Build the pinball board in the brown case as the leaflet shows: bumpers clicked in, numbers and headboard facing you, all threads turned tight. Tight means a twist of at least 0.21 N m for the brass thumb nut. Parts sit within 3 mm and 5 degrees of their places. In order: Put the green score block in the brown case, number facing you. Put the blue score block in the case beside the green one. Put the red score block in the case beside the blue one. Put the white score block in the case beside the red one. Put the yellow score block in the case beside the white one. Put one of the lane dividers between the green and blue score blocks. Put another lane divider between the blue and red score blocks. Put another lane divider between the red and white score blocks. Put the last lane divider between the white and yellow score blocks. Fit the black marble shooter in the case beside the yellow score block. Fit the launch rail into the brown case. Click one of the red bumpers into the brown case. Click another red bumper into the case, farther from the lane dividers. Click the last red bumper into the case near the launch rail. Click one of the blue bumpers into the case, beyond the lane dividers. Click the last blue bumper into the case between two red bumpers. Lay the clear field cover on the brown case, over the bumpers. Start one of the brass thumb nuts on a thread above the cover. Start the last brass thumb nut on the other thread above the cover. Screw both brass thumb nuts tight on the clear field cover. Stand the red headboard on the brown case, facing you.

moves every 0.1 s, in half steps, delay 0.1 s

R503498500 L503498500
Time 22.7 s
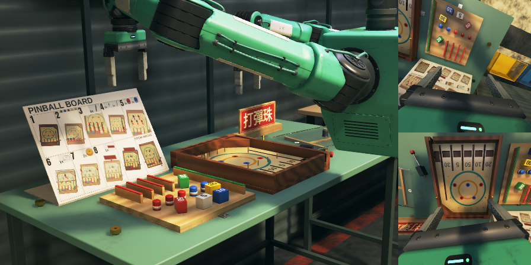C513 R539569684501600500445501416110e605531747 L454547600501600500445500416110e493505515

B498505495
B494517484
B489532471
B486543462
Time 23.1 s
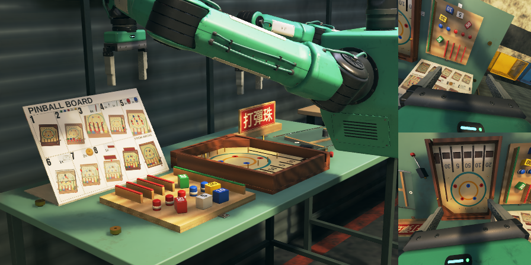C513 R541569683501600500442500418110e607531744 L453547602501600499443500418110e491505515

B485546459
B487541463
B491528474
B496512488
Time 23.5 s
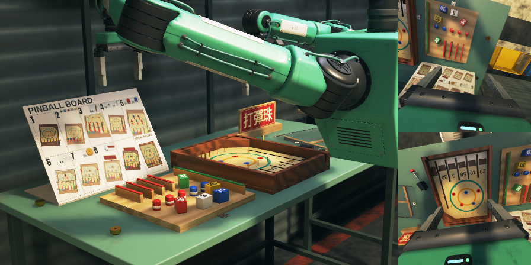C513 R545568672501600501434501425110e618531728 L449547600501600500434501425110e478505513

hold
hold
R504498498
hold
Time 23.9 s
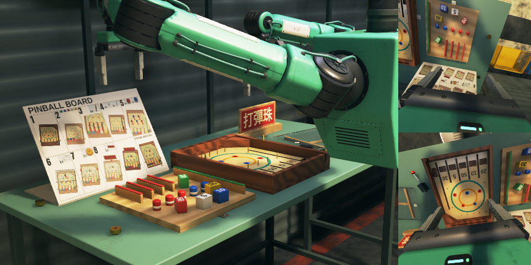C513 R547569673501600500433500426110e621531725 L449547604501600499433500426110e475505514

hold
hold
hold
hold
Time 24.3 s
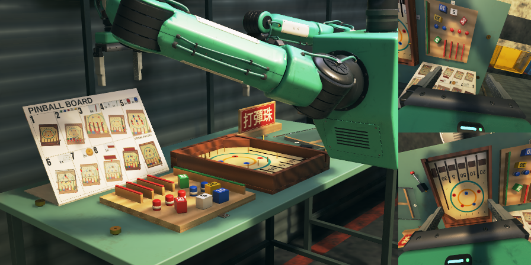C513 R546569672501600500433501426110e620531725 L449547602501600500433500426110e475505513

hold
R503498499
R507498504 L504500501500506500500
R514498514 L509506504500516500500
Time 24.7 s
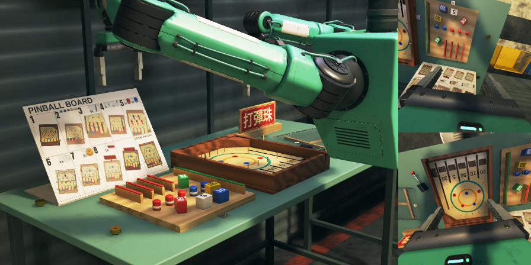C513 R546569672501600500433501426110e620531725 L449547602501600500433500426110e475505513

R529498536 L518520509500538500500
R545500559 L525534517500562500460
R561500581 L532550521500584500460e488520514
R573498596 L538560525502598501460e488522518
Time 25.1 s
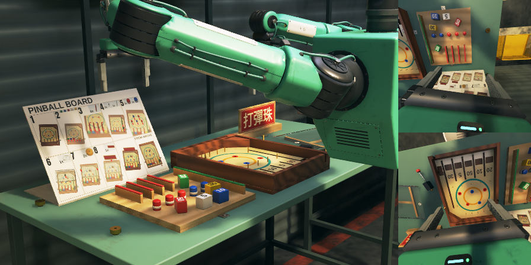C513 R553569681501600500433501426110e628532727 L452553605501600500412501452098e474507514

R579498602 L540566526502604501460e488524518
R579498602 L540568526500606500474e486530522
R579498602 L538568525500608500500e485530526
R578498604 L539570524500608500500e486530524
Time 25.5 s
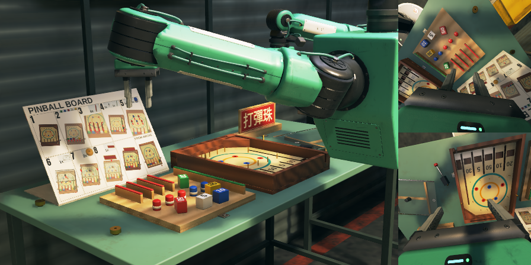C513 R569569703501600499433500426110e652535729 L460567610501600499403501526043e472512517

R578498604 L539570524502608501500e488528526
R575498600 L538570525502608501500e487530530
R566498585 L538570525500608500500e487534534
R551498567503500499500 L538570525500608500500e489532536
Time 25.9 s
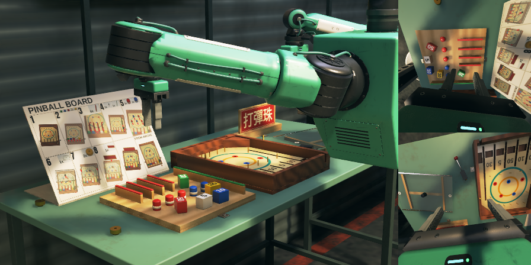C513 R584569724501600499433500426110e672537727 L468583616500600500450501587043e469518521

R532498543 L537570524501606498500e490532534
R517498521 L537570524501606498500e491530539
R507498507 L538570523500608500500e492528538
L538568523502608501500e494528539
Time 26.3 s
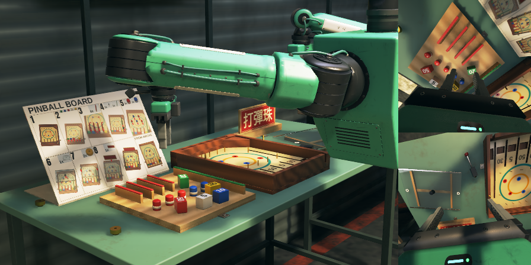C513 R590569733501600500433501426110e680538725 L476598622501600499526500597043e467525529

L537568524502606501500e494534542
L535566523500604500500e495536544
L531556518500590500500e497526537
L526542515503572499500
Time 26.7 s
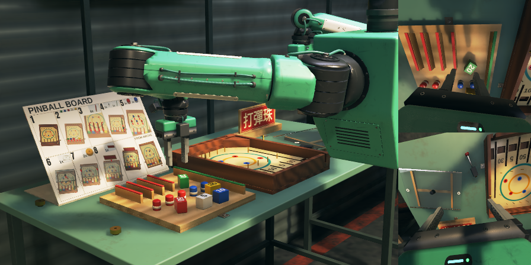C513 R591569733501600500433501426110e680537725 L484612627500600499586500552043e466531537

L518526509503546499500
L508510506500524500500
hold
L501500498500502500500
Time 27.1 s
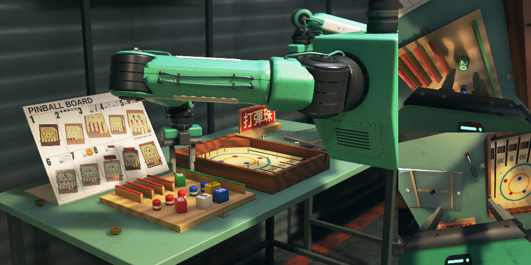C513 R590569733501600500433501426110e680538725 L487617629500600499597500524043e465534542

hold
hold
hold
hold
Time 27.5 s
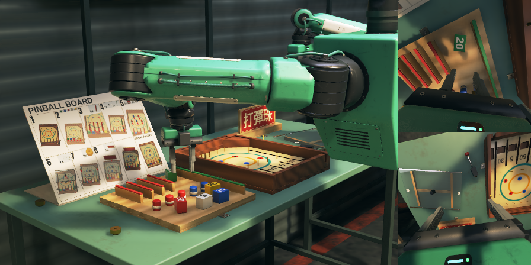C513 R590569733501600500433501426110e680538725 L487618629500600500597500524043e465534542

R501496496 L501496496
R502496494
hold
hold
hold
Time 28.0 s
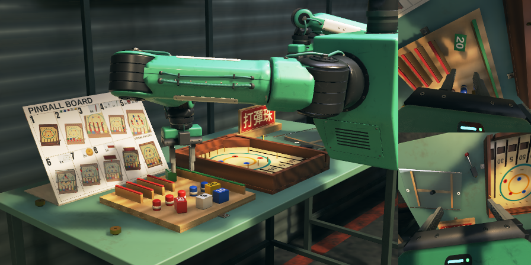C513 R591569732501600500433501426110e680538725 L487617629500600500597500524043e465534541

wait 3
L498496503
L492494512
L479492532500496500500
L468494548500494500497
L463498557502494501500e505504551
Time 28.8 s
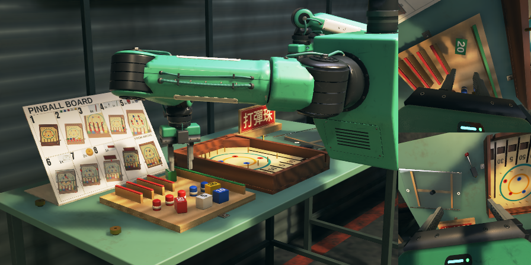C513 R591568732501600500433501426110e680538725 L485616632501600499597500525043e466534544

L464504555502494501500e506504549
L474504536
L486504517
hold
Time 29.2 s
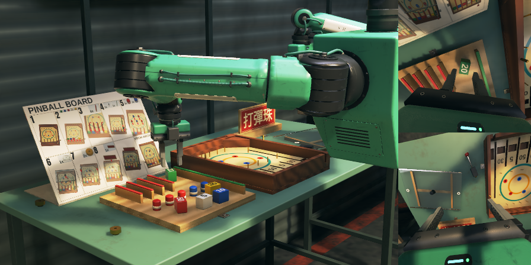C513 R591569733501600500433501426110e680537725 L478617643501600499596499529040e467535553

L500498500
hold
hold
L501506498500498500500
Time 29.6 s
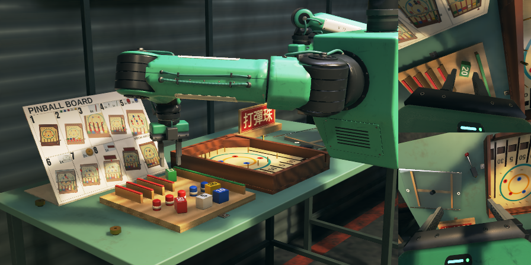C513 R591569732501600500433501426110e680537725 L477617644500600500596500529040e467536554

L501514498
L499526497
L498532499
L501526498
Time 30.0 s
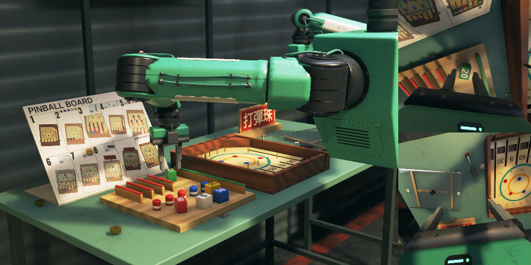C513 R591569732501600500433501426110e680537725 L477621644501600500595500530040e467537555

L501514498
hold
hold
L499500497502500501460
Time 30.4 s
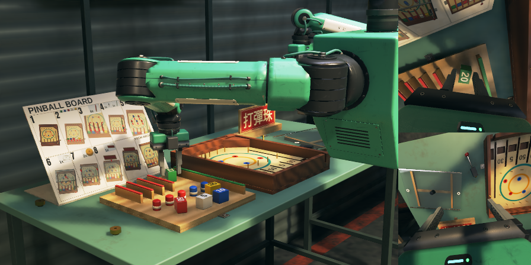C513 R591569732501600500433501426110e680537725 L477624644501600500595500530040e467539555

hold
hold
hold
L501498498
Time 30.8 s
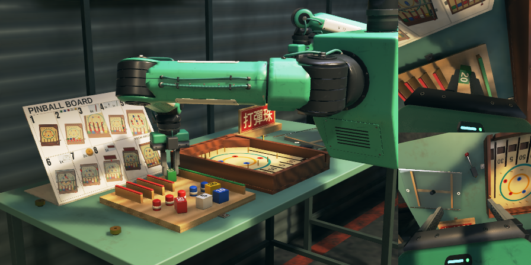C513 R591569732501600500433501426110e680537725 L477625644500600500595500530025e467539555

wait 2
L502490497
L502478497
L504456498500496500500e501476498
L512440496500490500500e501470498
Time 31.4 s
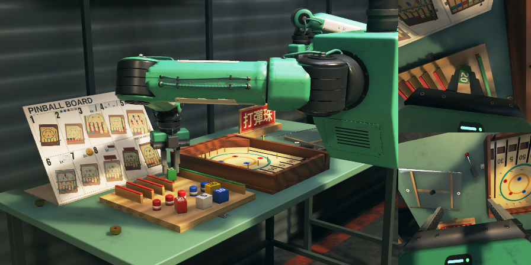C513 R591569733501600500433501426110e680537725 L477623644500600500595500530025e467539555

L536438493500472500500e501470498
L562446490501450498500e503468502
L588468486501424498500e505474511
L608486485498408499500e506486523
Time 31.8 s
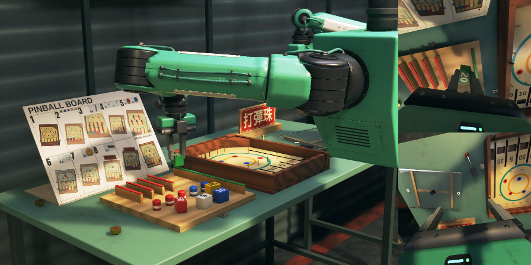C513 R591569732501600500433501426110e680537725 L484611643500600501587500548025e467531553

L618496484498400499500e506490530
L618502484501398498500e509490537
L616500483501398498500
L616500483499398497500
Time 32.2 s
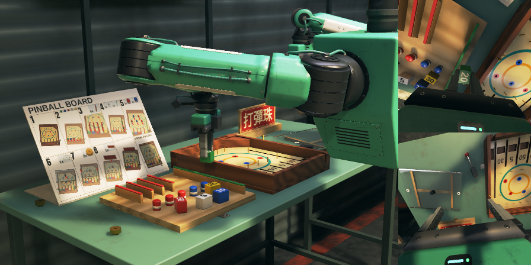C513 R591569733501600500433501426110e680538725 L508609640500600500536500593025e468528559

L618500484498398499500
L618500484500398500500e523494568
L608500485500406500500e525494567
L591502486501420498500e523498556
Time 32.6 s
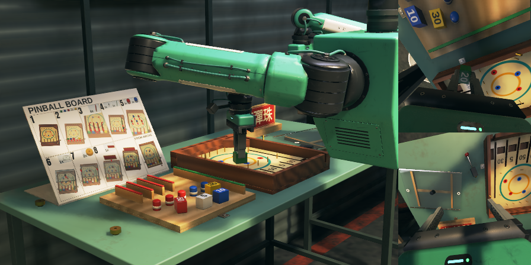C513 R591569733501600500433501426110e680538725 L532609638500600500464500593025e472527571

L565504488501442498500
L536508493501466498500
L514510497500486500500
L504506498500496500500
